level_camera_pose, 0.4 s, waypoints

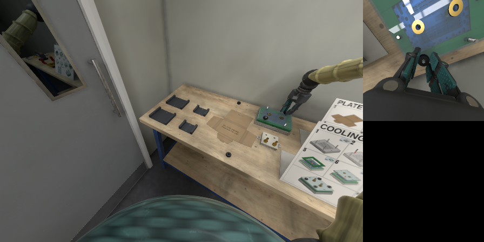R 709 518 630, 0 100 1, -29 -1 96, 24. Base. Camera 597, 0 70 72, 100 0 0
R677629407500600501471499596024 B500500500

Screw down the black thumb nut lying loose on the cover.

R677629407500600501473499596038
